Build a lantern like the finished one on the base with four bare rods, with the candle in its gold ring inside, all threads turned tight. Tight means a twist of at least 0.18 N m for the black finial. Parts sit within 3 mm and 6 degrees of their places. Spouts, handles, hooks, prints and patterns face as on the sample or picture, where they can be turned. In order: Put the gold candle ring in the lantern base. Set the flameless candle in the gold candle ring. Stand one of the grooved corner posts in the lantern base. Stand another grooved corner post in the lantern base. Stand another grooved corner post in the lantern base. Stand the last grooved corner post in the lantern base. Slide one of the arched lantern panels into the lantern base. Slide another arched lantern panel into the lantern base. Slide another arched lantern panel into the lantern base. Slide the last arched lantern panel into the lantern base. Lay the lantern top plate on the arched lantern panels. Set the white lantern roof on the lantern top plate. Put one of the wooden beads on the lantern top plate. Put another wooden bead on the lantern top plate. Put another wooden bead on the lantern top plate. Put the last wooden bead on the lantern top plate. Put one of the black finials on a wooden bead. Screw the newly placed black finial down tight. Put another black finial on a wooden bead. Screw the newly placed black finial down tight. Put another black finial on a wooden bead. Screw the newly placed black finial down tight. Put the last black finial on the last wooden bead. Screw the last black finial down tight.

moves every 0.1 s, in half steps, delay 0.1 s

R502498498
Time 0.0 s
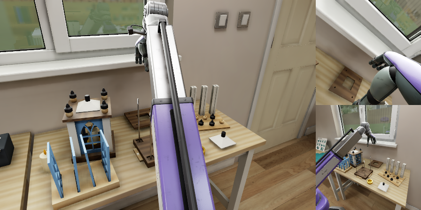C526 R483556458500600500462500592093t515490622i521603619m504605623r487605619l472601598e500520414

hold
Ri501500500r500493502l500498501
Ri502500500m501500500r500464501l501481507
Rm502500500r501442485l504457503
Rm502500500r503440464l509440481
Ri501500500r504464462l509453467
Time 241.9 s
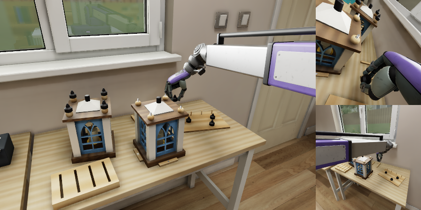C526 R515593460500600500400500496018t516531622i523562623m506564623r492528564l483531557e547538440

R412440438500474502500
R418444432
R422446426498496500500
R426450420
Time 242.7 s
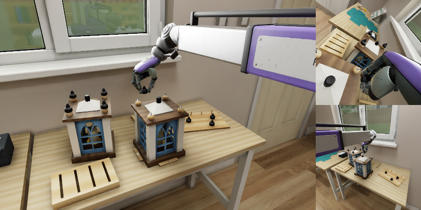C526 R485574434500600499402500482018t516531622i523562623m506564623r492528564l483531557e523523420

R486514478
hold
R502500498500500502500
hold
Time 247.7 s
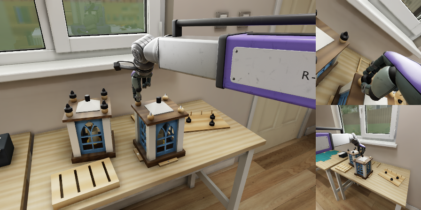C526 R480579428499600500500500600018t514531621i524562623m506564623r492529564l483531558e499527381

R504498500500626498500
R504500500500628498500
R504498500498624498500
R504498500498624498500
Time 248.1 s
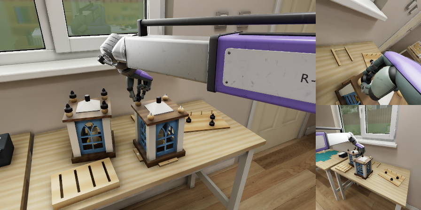C526 R481579428499600501576500566018t515530621i524562623m506563622r492529564l483531558e479527391

R504498500498622498500
R502498498498588498500
R502498498498540498500
hold
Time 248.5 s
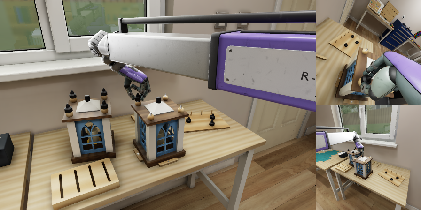C526 R481579428501600501600499502018t514530621i523562623m506563622r492529564l483531558e470527405

hold
Rt501512496i499493498m500493497l500499501
R502498498502498502500t500505498i499497499m500497499r500500499l500500501
R502498498502494502500t500499500i500501500m500501500r500500501l500501500
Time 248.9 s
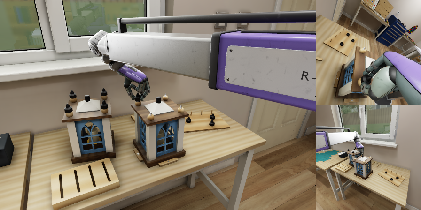C526 R481579428501600501600499501018t514530621i524562623m506564622r492529564l482531558e470527405

R502498496504486500500r500500501l501501500
R502498496504470500500i500501500m500501500r500500499
R504498498504450502500t500499500m500501500r500500499
R504498498504422504500t500498500i500502500m500502500
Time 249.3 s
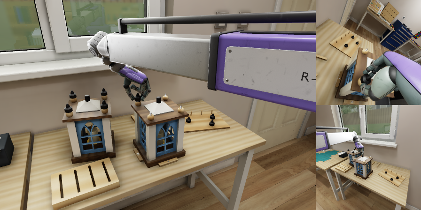C526 R481580428500600503598500520022t515529622i524564623m506566623r492529565l483532558e472528399

R504498498504398504500t500496500i500503500m500504500
R504496498504384502500m500503500
R504496498504382502500i500503500m500502500r500500503l500499504
R504496500502382500500m500501500r499501507l500500508
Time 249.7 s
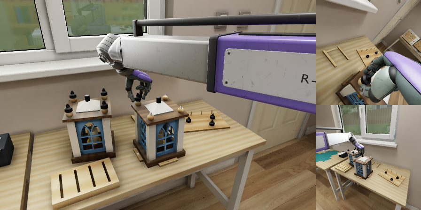C526 R481580428496600503559500581029t515525622i524568623m506569623r492529566l483531558e487527384

R504496500500380500500i500502500r499501505l500500506
R504496500500380498500m500501500r499500503l500500506
R504496500502382498500r500501503l500500505
R502496500504382496500r500501503l500501506
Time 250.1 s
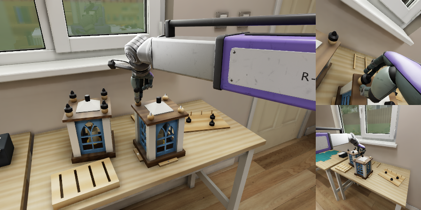C526 R481580427498600499482501598030t515525622i524570623m506570623r492530573l482531566e507527382

R502496500504384494500r500501503
R502496500506382494500r500501503
R502496500506382496500
R502496500506382500500
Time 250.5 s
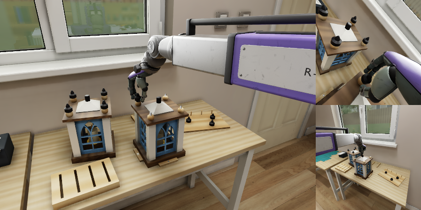C526 R481580427503600503417501556030t515525622i524570623m506570623r492531577l482532570e518527393

R502496500506380500500
R502496500506380502500
R504496500504380502500
R504496502502382502500
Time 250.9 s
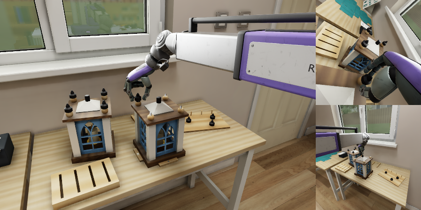C526 R481580427500600508401501489030t515525622i524570623m506570623r492531577l482532570e521527406

R504496502498382502500
R504496502496382500500
R504496502496388498500
R502496502496426498500
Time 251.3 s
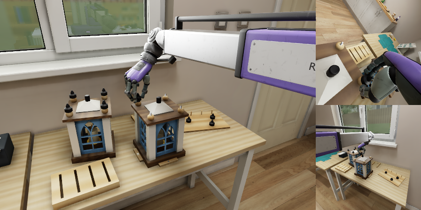C526 R481580428493600505446501416030t515525622i524570623m506570623r492531578l482532570e509527428

R502496500496468500500
R502496500498494500500
hold
R502498500
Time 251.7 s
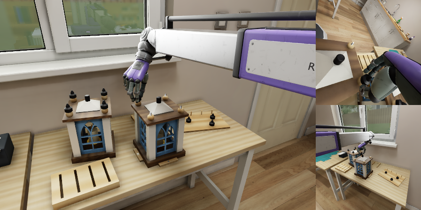C526 R481579428493600503459500409030t515525622i524570623m506570623r492531578l482532570e505527431

Rt500503500i500498500m500497500
Rt500504500i500496500m500495500
Rt500504500
R502498500500502500500t500504500i500496500m500495500
R502498500500504500500t500504500i500496500m500495500
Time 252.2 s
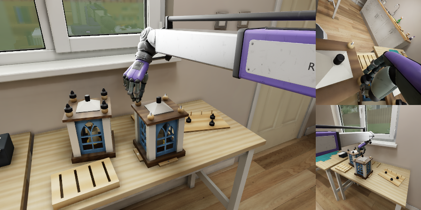C526 R481579428493600503458500409023t515528622i524566623m506565623r492531578l482532570e505527431

R502498500500506500500t500499500i500496500m501500500
R504498498500514500500t500501500i499500500m500499499
R504498498500528500500t501508498i499497499m500495498r500499499l501500500
R504498498502550502500t502514495i499494498m499492497r500499496l501499497
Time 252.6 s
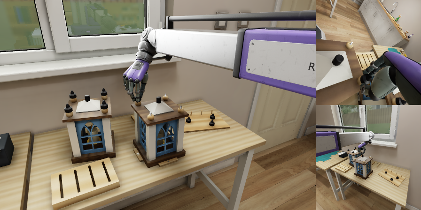C526 R481579428493600503452500412021t515529622i524564623m507565623r492531578l482532570e508527430

R502498498502576502500t502515495i499492498m499490497l502499496
R502498498502600500500r500499496
R502498498500614500500t501516495i499492498m500489496r500499496l502500496
R502498498498622500500r500499496l501500496
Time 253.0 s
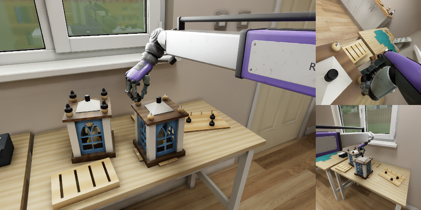C526 R481580428497600507413501451018t515531621i524563623m506564623r492530574l483531566e518527417

R502498500498622500500t501516494r500499496l501499496
R502498500496624502500r500499496l501500496
R502498500494626502500r500499496
R504498500494626504500r500499496l501500497
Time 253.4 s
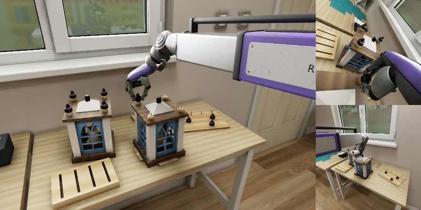C526 R481580428502600505402501521017t515531621i524562622m507564623r492529570l483530561e521527402

R504498500494624506500r500500496l500500498
R504498498496624508500
R504498498498624508500
R504498498500624508500i498492498r499500497l501501499
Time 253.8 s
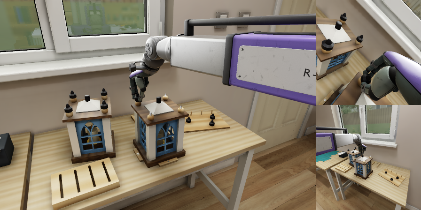C526 R481580428498600498461501592017t515531621i524563623m507564623r492529565l483530558e510527383

R504498498502626506500
R504498498502626504500
R502498498502626502500
R502498498502626500500
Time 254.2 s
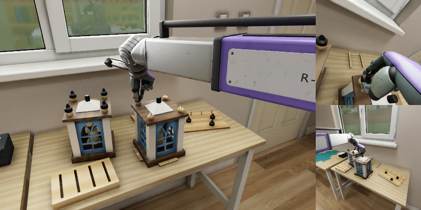C526 R481580428492600503543501590018t515531621i524563623m507564623r492529564l483531556e491528382

R500496498500626498500
R500496498498626498500
R500498498496626498500
R500496500496600496500
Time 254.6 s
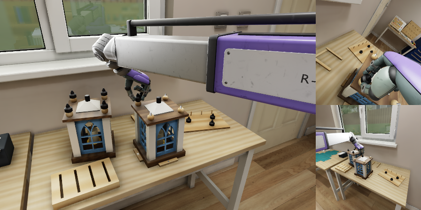C526 R481580428496600508593501537018t515531621i524562622m507564623r492528564l483531556e477528393

R500496500496554496500
R502496498496518498500
hold
hold
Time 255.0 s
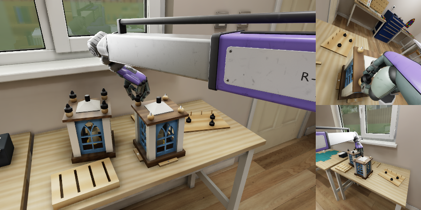C526 R481580428501600507600500492018t515531621i524562622m507564623r492528564l483531556e470528405

R502496498500498500500t501512496i499495499m499492497l500500501
Rt500504499i500498500m500497499r500500499l500500501
R502496498500494500500t500499500i500501500m500501500r501500500l501500500
R502498498500488500500r501500500l501500500
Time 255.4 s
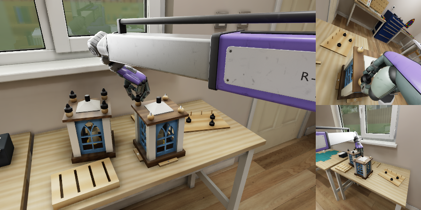C526 R481580428501600506600500493019t515530621i524563623m506564623r492528564l482531556e470528405

R502498498502470502500t500499500m500501500r499500500
R504498498502450502500i500501500r499500500
R504496498504420502500t500497500i500502500m500503500
R504498500504396502500t500496500i500503500
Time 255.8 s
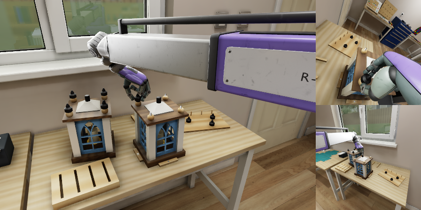C526 R481580428498600507598500518023t515528622i524565623m507566623r492528564l483531556e474528396

R506496498502384500500m500503500l500500501
R504496498500380500500t500499500i500502500m500502500r500500504l500499505
R504496500500380498500i500502500r499502510l500500509
R504498500500380498500l500500506
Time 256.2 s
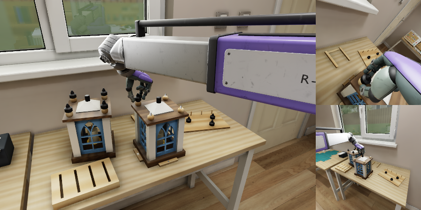C526 R481580428494600503556501583029t515525622i524568623m507570623r492528567l483530559e491527382

R504498500500380496500r500501505l500502508
R502496500500378496500r500501503
R502496500502378494500r500501503l500501502
R502496502504380494500r500501503l500501502
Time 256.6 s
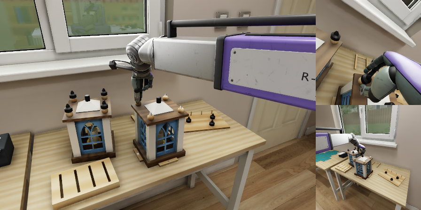C526 R481580427498600498478501598030t515525622i524569623m507570623r492531576l482532568e510527384

R502496500506380494500l500501502
R502496500508380496500l500501503
R502496500508378498500l500500502
R504496500506378500500
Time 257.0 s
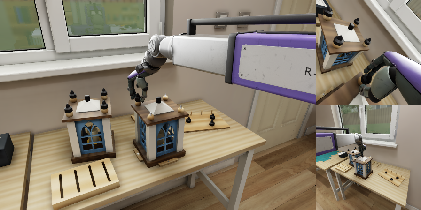C526 R481580427503600502419501559030t515525622i524569623m507570623r492531578l482532569e518527392

R504496500504378502500
R504496500504378502500
R502498502502378504500
R502498502500378502500
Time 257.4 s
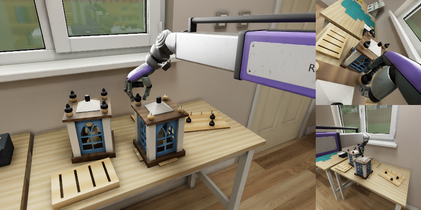C526 R481580427499600509404501471030t515525622i524569623m507570623r492531578l482532570e519527415

R504496502496378500500
R504496502496386498500
R502496502496424498500
R502496500496466498500
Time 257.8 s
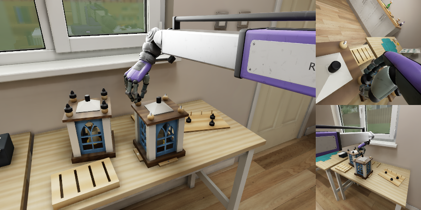C526 R481580428493600505452501412030t515525622i524569623m507570623r492531578l482532570e506527430

hold
hold
hold
Rt500503500i500498500m500496499
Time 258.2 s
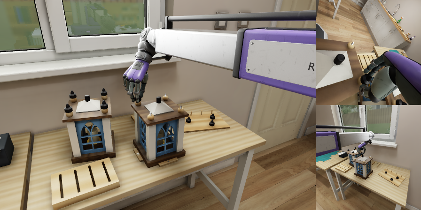C526 R481580428493600503459500409030t515525622i524569623m507570623r492531578l482532570e505527431

Rt500504500i500496500m500494499
Rt500504500i500496500m500495500
R502498498500502500500t500504500i500496500m500496500
R502498498500506502500t500499500i500496500m500501500
R502498498500510502500i500496500m500501500
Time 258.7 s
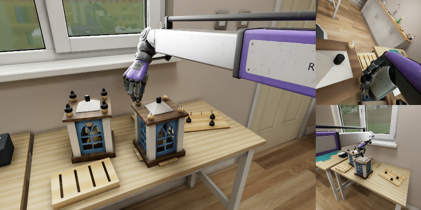C526 R481580428493600503458500409021t515529622i524565623m507564623r492531578l482532570e506527431

R502498500502522500500t500502500i499500500m500499500
R502498500502538500500t501509498i499497499m499495499r500500498l500500499
R502498498502564502500t502515495i499493498m499492497r500499496l501499496
R502498496500588502500t501513496l502499496
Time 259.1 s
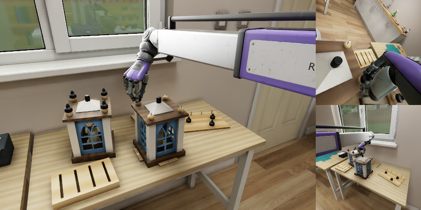C526 R481580428494600505441500419020t515530622i524564623m506564623r492531578l482532570e511527427

R502496496500608500500m500494498r500499496l502500496
R502496496500618500500t502515495i498493498m500494498r500499496l502500496
R502496498498622500500t503517494i498492498m500493497r500499496l501499496
R502496498496626502500t504517494m500492497r500499496l500499496
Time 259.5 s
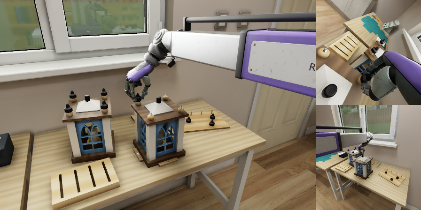C526 R481580428499600507402501479018t513530621i524563622m506563622r492530573l484531564e520527409

R502496500494624502500i499491498r500499496l500499496
R502496498494624504500r500499496
R502498498494624506500r500499496l500500498
R502496498496624508500r500499496l500501498
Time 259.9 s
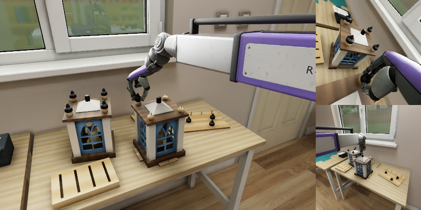C526 R481580428502600501414501551018t514531621i524564623m506563622r492529569l484530559e519527395

R502496498498624508500
R502498498498626508500r500500497
R502498498500626508500
R500496498502626506500
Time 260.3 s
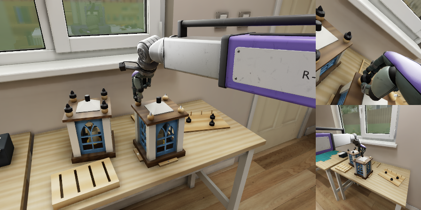C526 R481580428496600498481501598018t514531621i524564623m506563622r492528566l483531557e508527383

R500496498504626504500
R500496498504626502500
R500496498502626498500r500501498
R500496500498626498500
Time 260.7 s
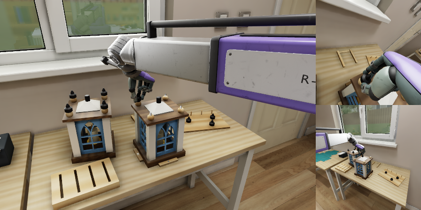C526 R481580428492600505561501579018t514531621i524563623m506563622r492528565l483531557e489528383

R498496500496626498500
R500496502496618498500
R500496502496580496500
hold
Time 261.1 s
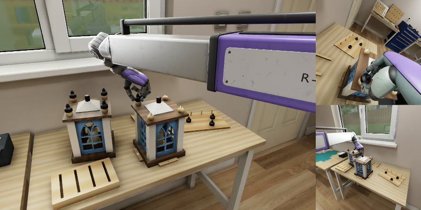C526 R481580428499600508600501500018t514531621i524563623m506563622r492529564l483531557e471528403

hold
hold
Rt502509498i499495499m500496499
R502496500500498500500t499500500i500501500m500501500r500499500
R502496500500494500500t500499500r500499500
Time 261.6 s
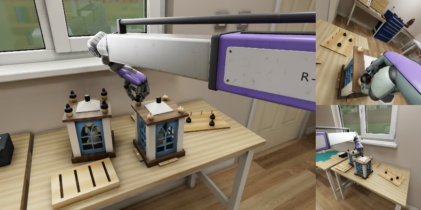C526 R480580428501600507600500493019t514530622i524564623m506563622r492529564l483531557e470528405

R502496500500488500500m500501500r500500499
R504498498502472500500t500500499i500501500r500501500
R504498498502450502500t500499500m500501500
R504498498502420502500t500496500i500504500m500504500
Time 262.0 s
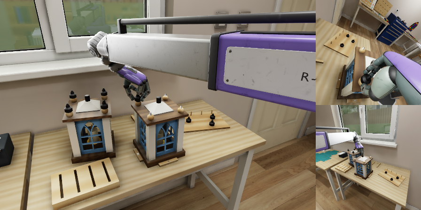C526 R481580428500600507600500506022t514528621i524565623m506565623r493529565l483531557e472528400

R504496498502396502500i500503500r500500499
R504496498502382500500t500498500m500502500
R504496498502380500500t501500500i500501500m500502500r499500504l500499504
R504498500500380500500i500501500r499499506l499500504
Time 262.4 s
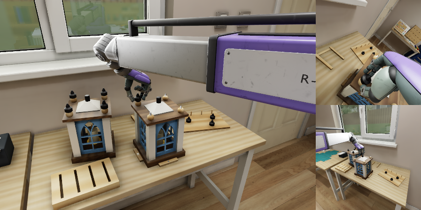C526 R481580428495600505579501561028t514525622i524568623m506568623r493529565l483531557e482528388

R504498500500378498500r499502509l499501509
R502496500500380496500l500501505
R502496500502380494500r500502506l500501507
R502496500502380494500r500501504l500501506
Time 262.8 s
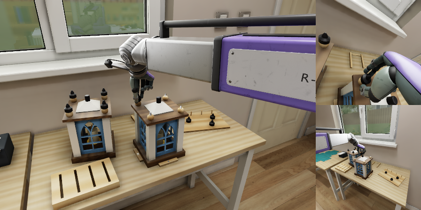C526 R481580428496600499498501600029t515525622i524569623m506570623r492530574l482531565e506527382

R502498500504380494500
R502498500506380494500
R502498500506378496500i499501500
R502496498506380498500
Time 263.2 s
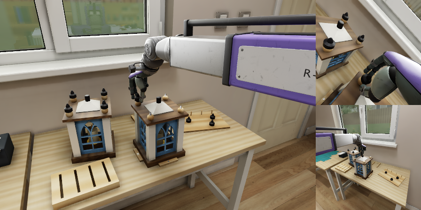C526 R481580428503600502426501567029t515525622i524569623m506570623r492531578l482532570e518527392

R502496498506378500500
R504496498506378502500
R504496500504378502500
R504496500502380502500
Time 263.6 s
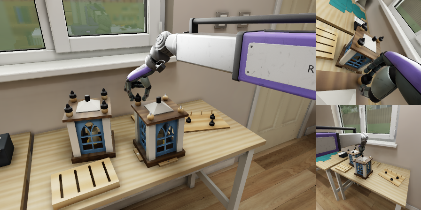C526 R481580428500600509400501491030t515525622i523570623m506570623r492531578l482532570e520527410

R502496502498378502500
R502496502496378500500
R502496502496386498500
R502496500496426498500
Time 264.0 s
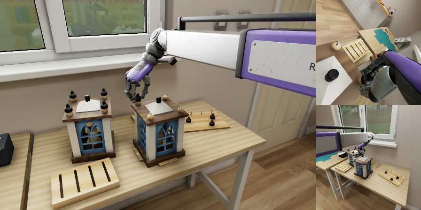C526 R481580428494600507431501427030t515525622i523570623m506570623r492531578l482532570e513527425

R502496500496468498500
hold
R502498498498498500500
R502498498
